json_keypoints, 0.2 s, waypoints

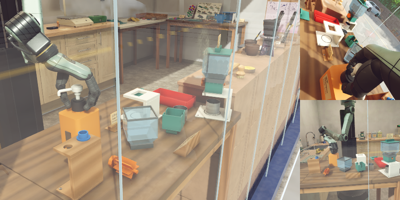R 483 -298 148, 0 0 -100, 82 57 0, 39, tips 19 27 149, 28 85 150, 4 85 150, -16 80 146. Camera 1003 -984 490, -35 86 -37, 92 38 1
{"arm": {"points": [483.1, -297.9, 267.7, 459.2, -314.7, 147.6, 507.8, -280.8, 147.9], "thumb": [19.0, 26.9, 148.5], "index": [27.9, 85.4, 149.8], "middle": [4.3, 85.2, 149.7], "ring": [-15.9, 80.2, 145.5]}}

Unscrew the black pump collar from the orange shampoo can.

{"arm": {"points": [484.2, -297.2, 269.6, 449.9, -309.0, 149.4, 519.3, -285.3, 149.7], "thumb": [20.0, 18.3, 148.5], "index": [27.9, 93.1, 149.8], "middle": [4.8, 92.4, 149.7], "ring": [-15.9, 90.8, 145.5]}}
